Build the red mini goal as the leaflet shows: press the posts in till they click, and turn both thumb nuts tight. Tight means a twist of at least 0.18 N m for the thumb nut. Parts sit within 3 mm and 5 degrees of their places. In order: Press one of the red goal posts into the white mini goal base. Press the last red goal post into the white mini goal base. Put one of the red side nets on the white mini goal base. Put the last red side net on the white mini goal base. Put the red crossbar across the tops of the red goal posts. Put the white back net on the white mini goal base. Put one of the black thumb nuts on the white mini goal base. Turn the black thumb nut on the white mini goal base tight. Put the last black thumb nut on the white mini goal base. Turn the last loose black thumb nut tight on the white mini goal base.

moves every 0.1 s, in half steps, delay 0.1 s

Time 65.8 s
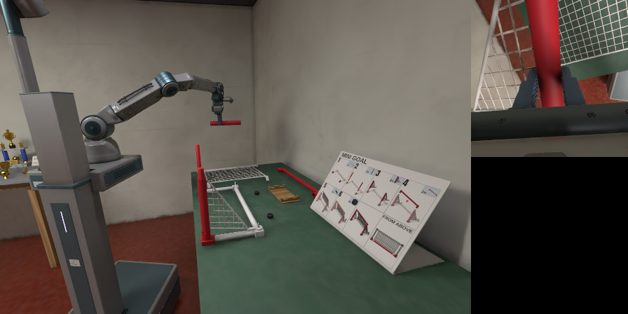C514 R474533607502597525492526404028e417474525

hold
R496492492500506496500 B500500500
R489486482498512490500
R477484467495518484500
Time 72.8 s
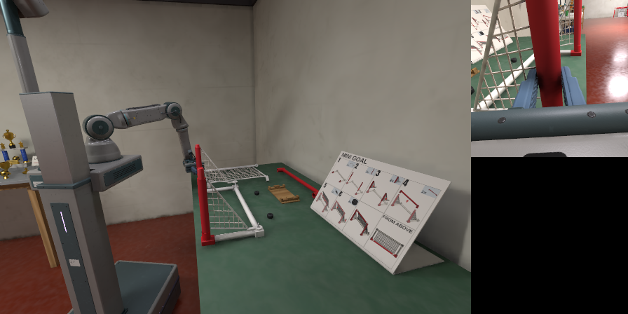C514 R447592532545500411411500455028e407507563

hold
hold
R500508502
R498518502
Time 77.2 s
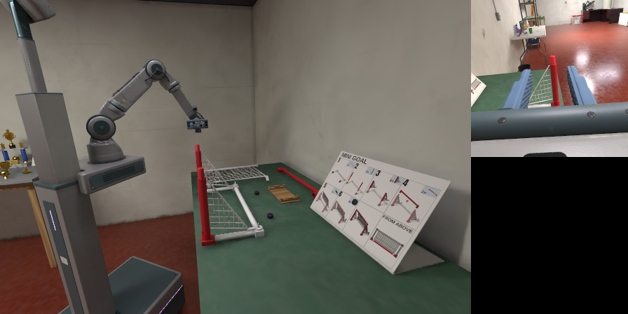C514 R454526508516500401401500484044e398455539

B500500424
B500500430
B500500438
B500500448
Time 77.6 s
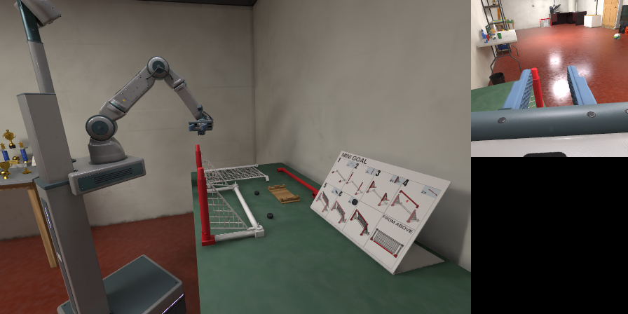C514 R456526485496500400400500504044e409456524

R499500503 B500500461
R500500503500498500500 B500500475
B501500489
R500500503 B505500498
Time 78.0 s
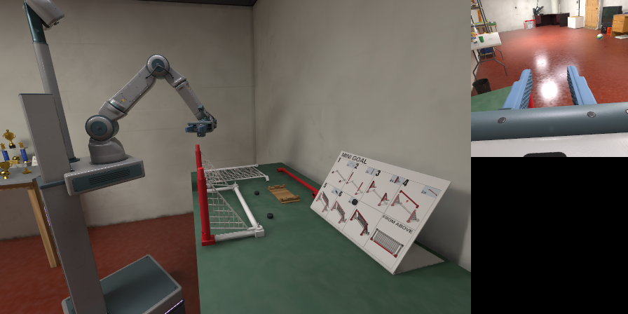C514 R456526470484500401401500516044e413455515

B514500501
R502500503 B526500501
B538500500
B548500500
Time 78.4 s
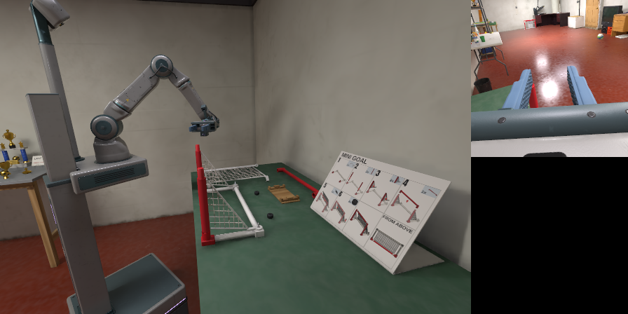C514 R460525475484500401401500516044e416455518

B557500500
B563500500
B567500500
B570500500
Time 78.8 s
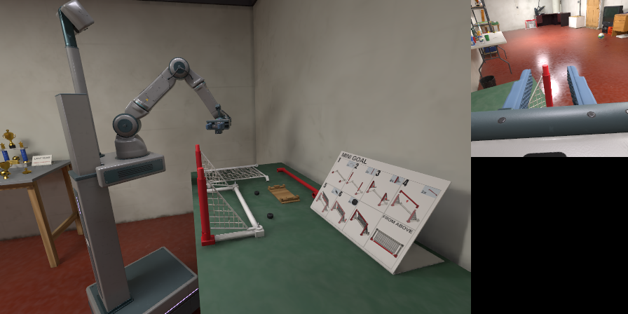C514 R477526493484500401401500516044e432455535

B570500500
B569500500
B565500500
B559500500
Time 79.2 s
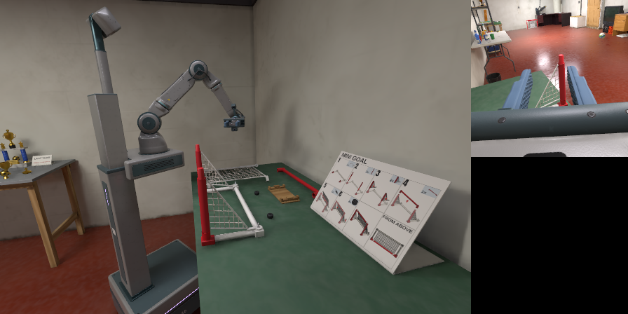C514 R497526514484500401401500516044e452455555

B551500500
B542500500
B532500500
B520500500
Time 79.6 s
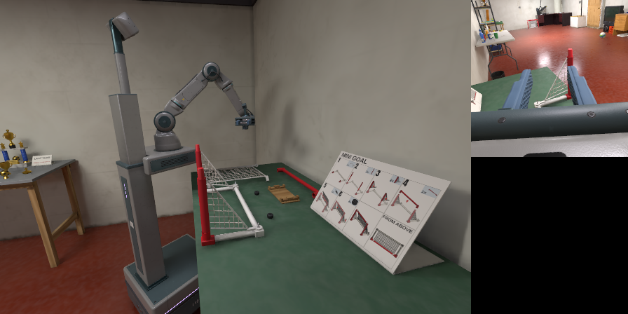C514 R511526528484500401401500516044e467455571

hold
hold
hold
R513500497506496498505 B501500500
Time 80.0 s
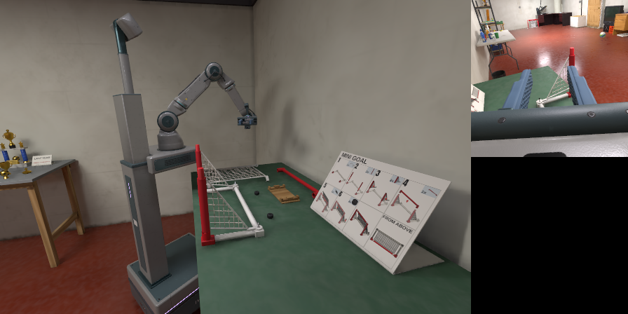C514 R513525530484500401401500516044e470455575

R532502495512494493500
R551512488520490490500
R568524483526486487500
R576534481530484487500
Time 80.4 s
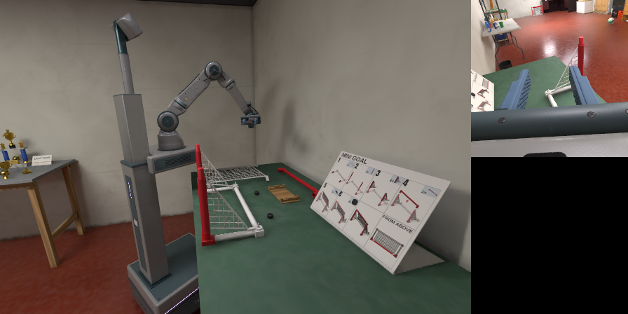C514 R521527529490510401401504511049e470455573

R579540484533482487500
R579542484533482487500
R579542484533482487500
R577546485534482488500
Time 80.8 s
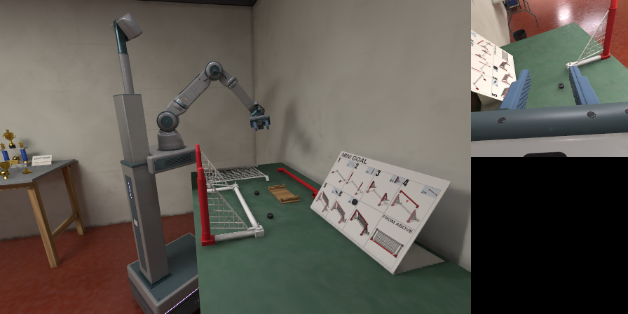C514 R537535525503532405401512501049e472455568

R576548486535482490500e512508457
R574548488535482493500e514512453
R574550488535482493500
R573552489535482493500
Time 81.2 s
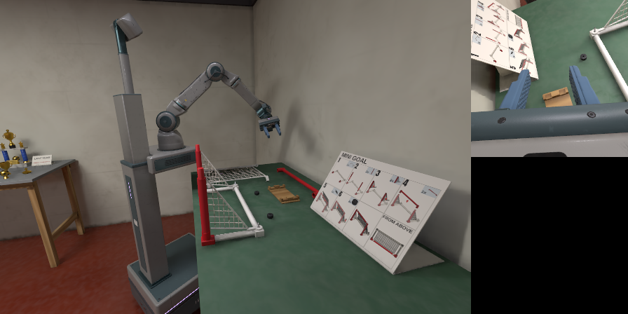C514 R552545522516553417402519493049e474457560

R571552490535482493500
R569554491536482494500
R569554491538482496500
R568558493536482497500
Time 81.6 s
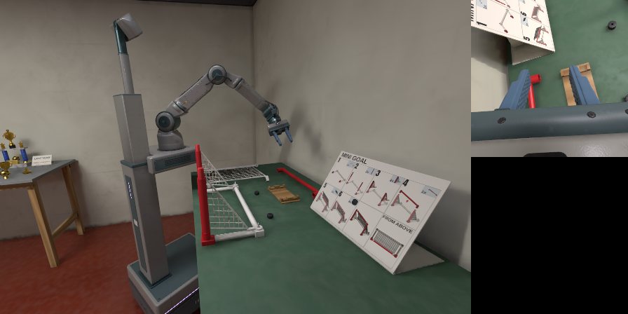C514 R567555520528571435404526488049e478462551

R565560492536482497500
R562562495536482500500
R559562494536482500500
R558564496537482502500
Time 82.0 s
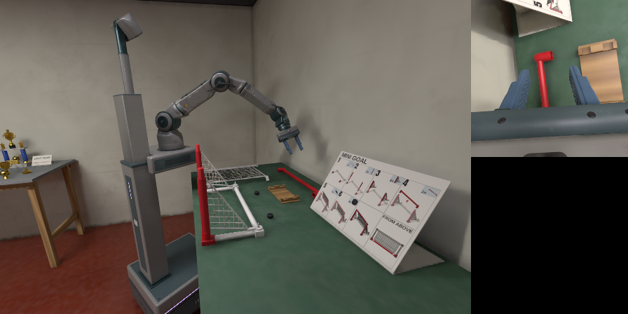C514 R580567518535584458406530483049e483472539

R554568498537482502500
R548570500537482502500
R541574501535484503500
R531572501534484504500
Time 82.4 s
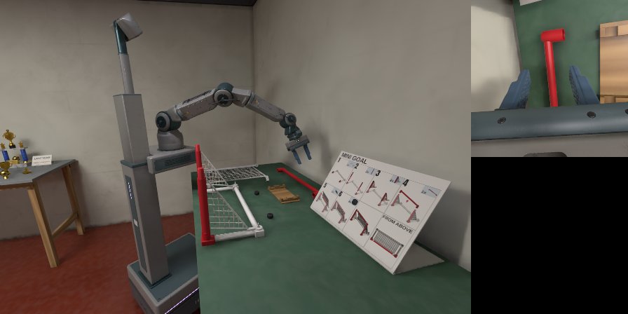C514 R591581518537592484408533480049e488489525

R521570504531484507500
R512554503524488504500
R505536503517492502500
R501516502
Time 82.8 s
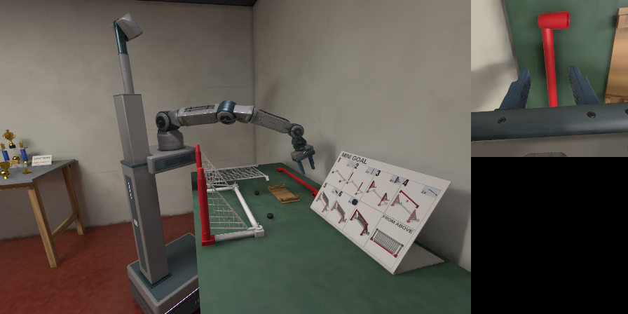C514 R595594518534594505409534478049e491511519

R498506501
hold
hold
R500506516500500500483
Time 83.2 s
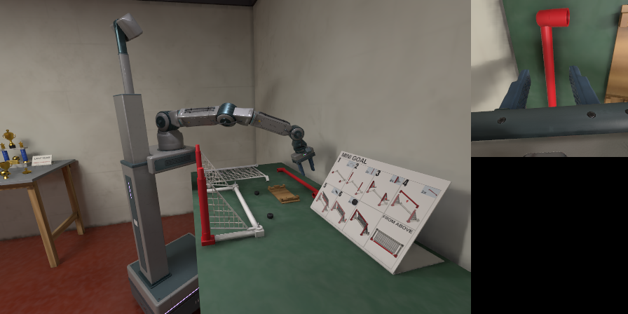C514 R594595518534594508409535478049e491514519

R497514535
R495524562
R495530578500502500500
R495534591e512502529
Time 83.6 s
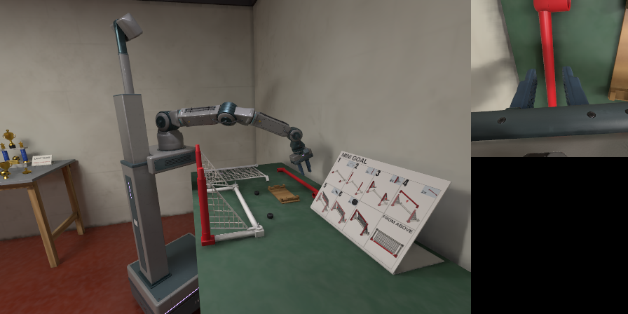C514 R594599527534594508409535478032e491513521

R493536592e513504533
R493538595
R493538595
R492536590500502500500
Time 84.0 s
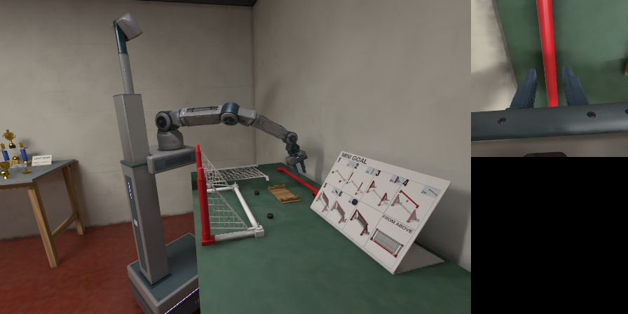C514 R593606546534594508409535479032e494513528

R493532579
R496522559
R497514538
R499506518
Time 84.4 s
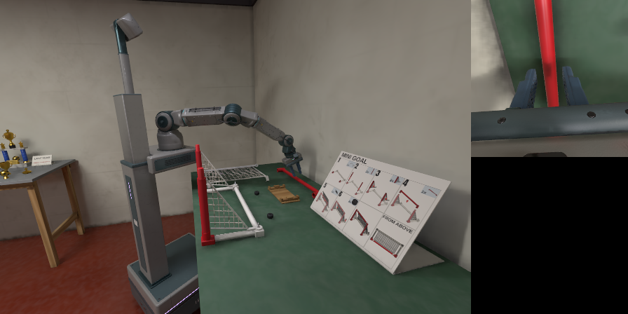C514 R592612561534594507408535479032e496515538

hold
hold
hold
R506514501
R510530503
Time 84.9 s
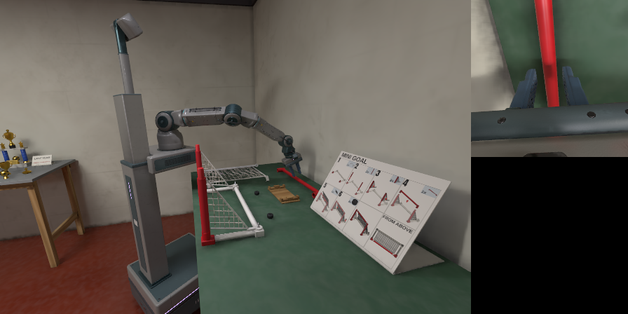C514 R592613562534594507408535479032e497516539

R514542505
R517540505
R512534503
R510526503
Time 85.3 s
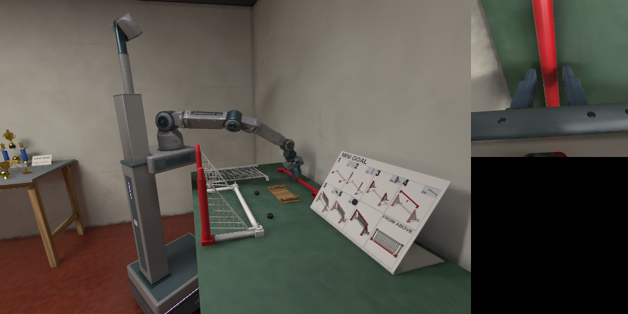C514 R595620562534594507408535479032e497525543

R506514501
hold
R500500500500500500467
hold
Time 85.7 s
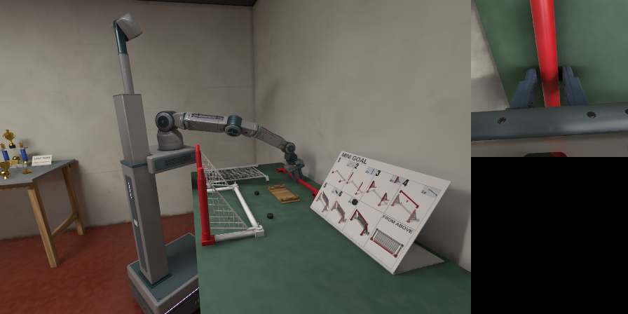C514 R596623563534594507408535479032e497531546

hold
hold
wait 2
R500480500
R498458501
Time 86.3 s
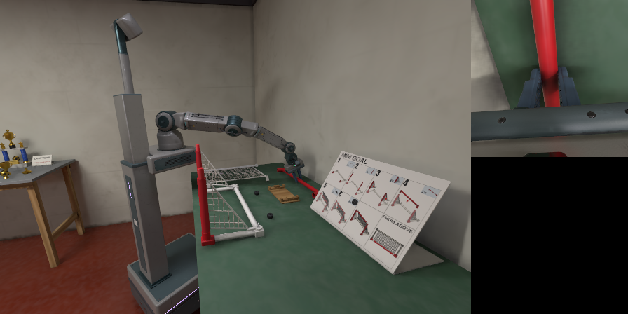C514 R596623563534594507408534480020e497531546

R490434500500506500500
R477428500500514500500
R460430501500524500500
R445442498500532503500
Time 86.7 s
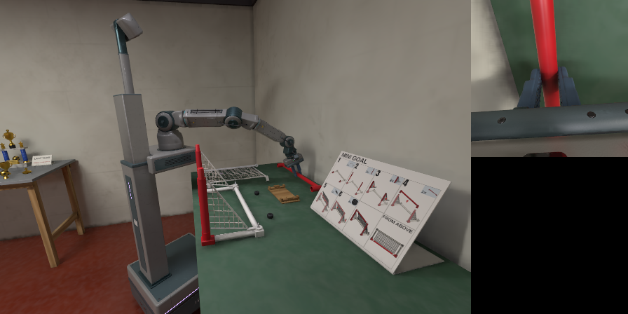C514 R594612563534594506408535484020e497517542

R436450489500538503500e481392502
R434452483500540503500
R435454475500538503500
R435454472500538503500
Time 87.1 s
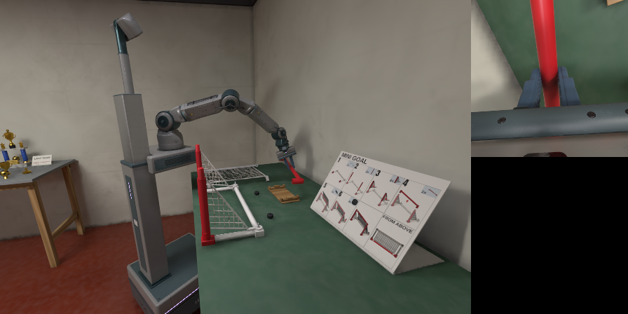C514 R582601561534594497406534508020e494494542

R437456468500538503500
R439458464501538502500
R439460461501538502500
R440460458500540503500
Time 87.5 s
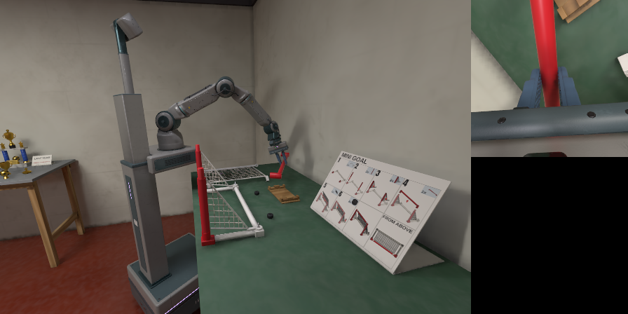C514 R570593556532594490411533530020e487477546

R441460457500538503500
R443460456498538501500
R443462453498538501500
R443462453501538502500
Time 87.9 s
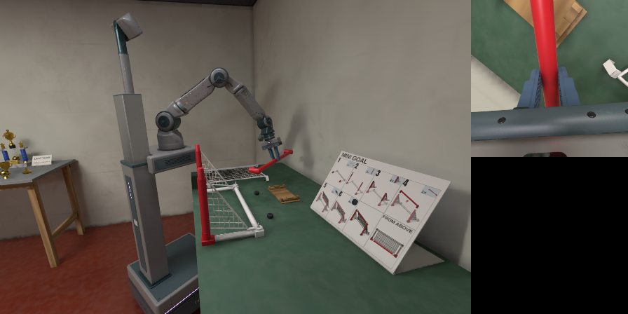C514 R556584546527595481424533556020e480465549

R443464450501538502500
R444464448501538502500
R444464448500538503500e466466489
R445464446500538503500e466468486
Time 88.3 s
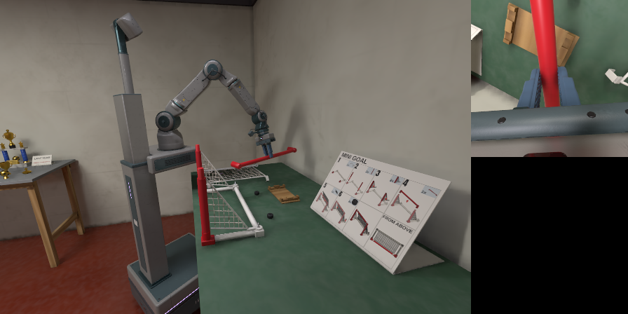C514 R545576536520595475442532575020e473456549

R445466446501538502500e466470486
R447466445500538500500e466470489
R447466445500540500500
R448468444501538502500
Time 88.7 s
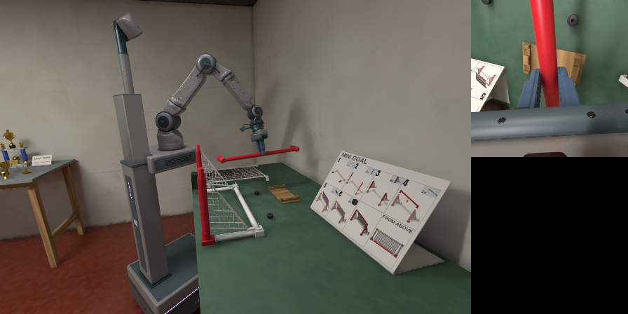C514 R533569525512595471465531588020e466449546

R448468444501538502500
R449468441501538502500
R450468443500538500500
R452468441500538500500
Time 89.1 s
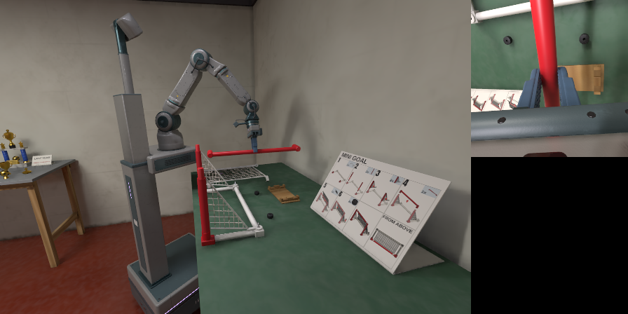C514 R522562513503595470491530595020e459444543

R453468440500538500500
R453468437501538502500
R455470439501538502500
R455470439500538500500
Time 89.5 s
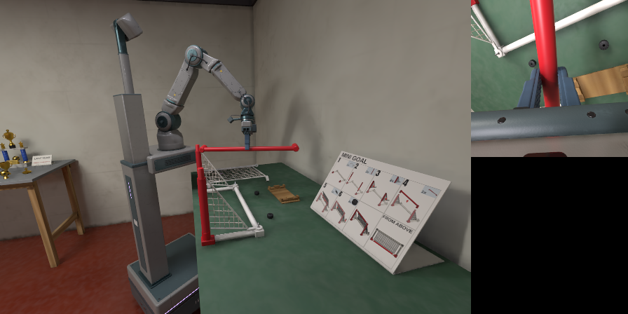C514 R512556501495595471517530594020e453441541

R456470438502538499500
R458470436502538499500
R459472435500540500500
R462472436500540500500
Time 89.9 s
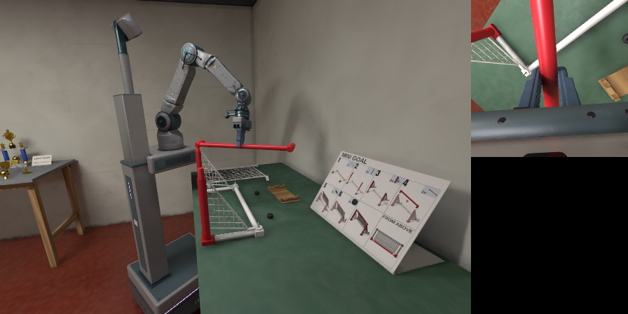C514 R503550488488596474542528586020e449439537

R465472436500538500500e491502472
R465472433500538500500
R469474431500538500500
R473474430500538500500
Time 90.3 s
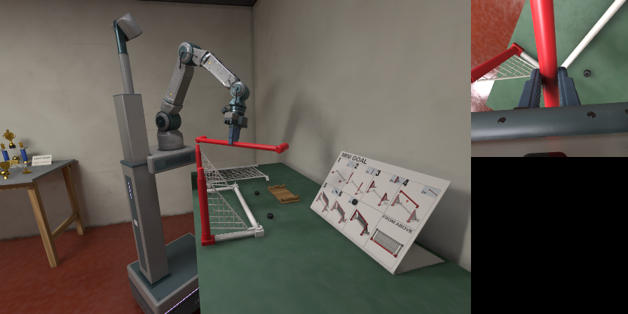C514 R495544474481596479565528571020e448440532

R479476428500538500500
R485476426502538499500
R495480425502538499500
R506484429499536498500
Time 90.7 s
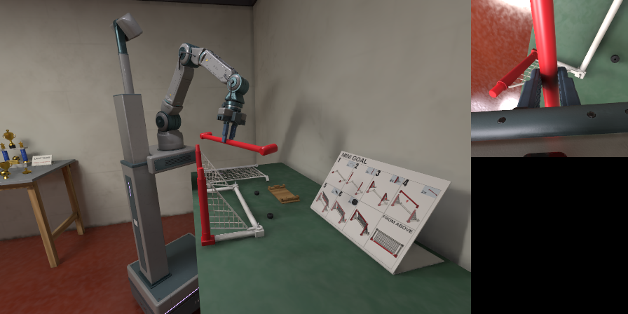C514 R491539460476596485582528551020e449443525

R522490437499536498500
R533494448499532498500
R532500463500524500500
R524502479500516500500
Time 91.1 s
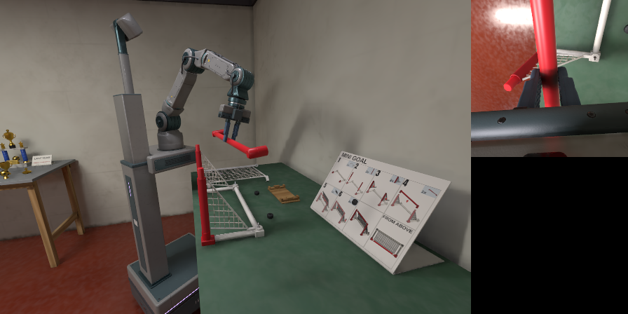C514 R494537446474596492592527528020e456452516

R511500491
hold
R500500500
hold
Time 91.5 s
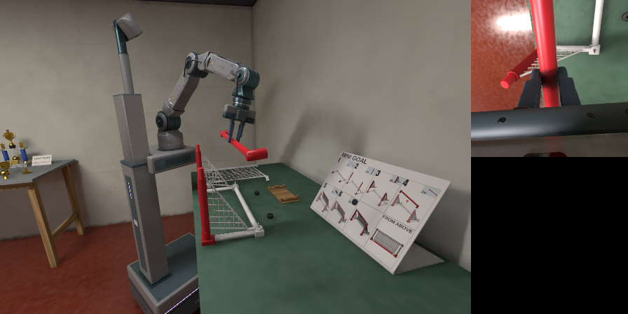C514 R497537443474596494594527521020e459456513

R500500503498502501500
R492500506498502507500
R485500510497500515500
R475502517494500525500
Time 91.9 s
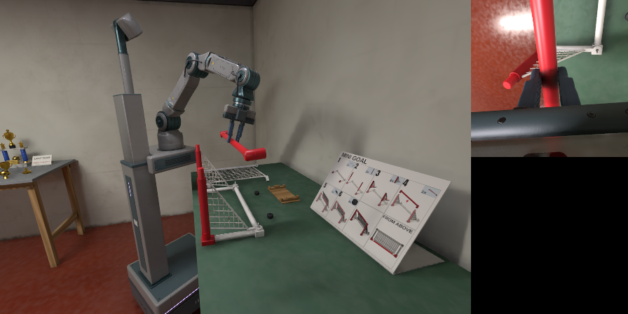C514 R496537444471595493593530520020e459456513

R468504520493500533500
R461502525491500537500
R461500525491500540500
R463500527491500540500
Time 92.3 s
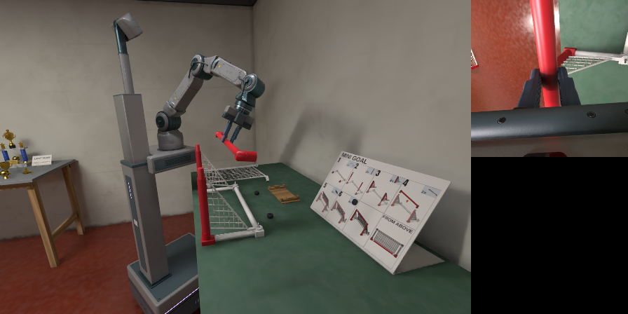C514 R489538448450586488584551518020e464458518

R463502527491500540500
R461500525492500539500e525518519
R461500528492500539500e525518519
R463500527491502540500
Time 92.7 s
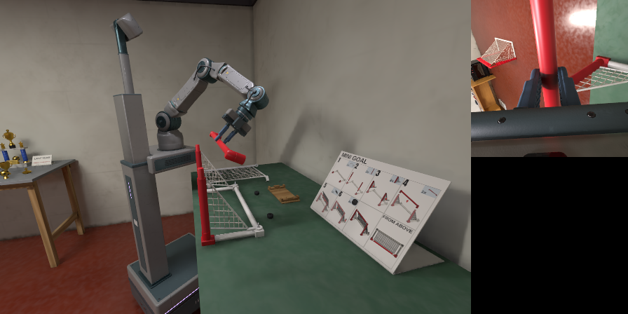C514 R482538454428568484566574514020e470461523

R465500527491502540500
R465500527492500539500
R465498527492500539500
R465498527491500540500
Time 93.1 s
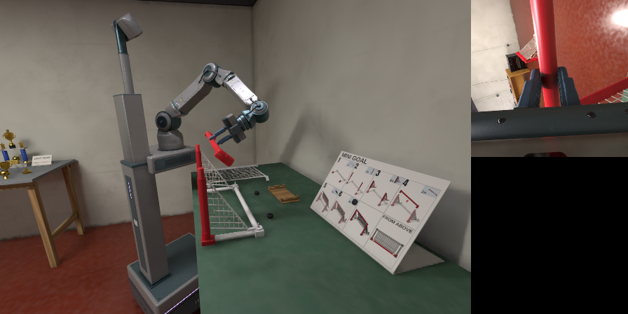C514 R474538460412544481543590509020e476466527

R467498529491500540500
R468498527491500537500
R468496527491502537500
R468496527491502540500
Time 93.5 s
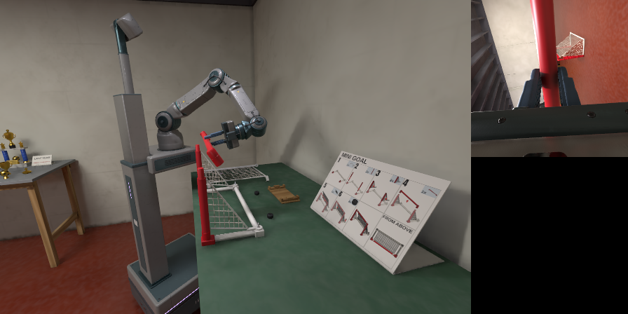C514 R467538465404517479517599503020e482472532

R469498529491500540500
R471498528492500539500
R471498528492500539500e521538511
R473498527491500537500e520540510
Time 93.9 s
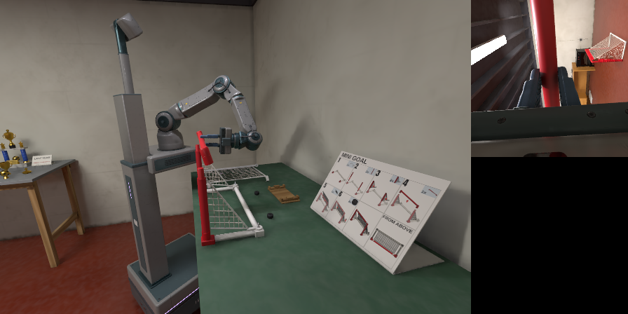C514 R461537471403488479489599497020e487480536

R476500524493500533500e523546520
R482508519496502524500e524550527
R490516510495502514500e520546520
R495520504
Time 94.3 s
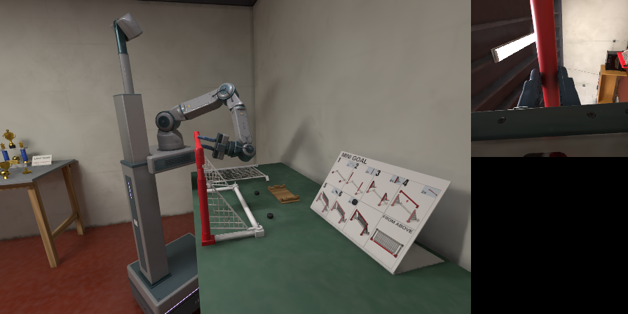C514 R457538476408467481468594493020e492489540

R498518501
R500514500
R500514500
R500514500501500502500
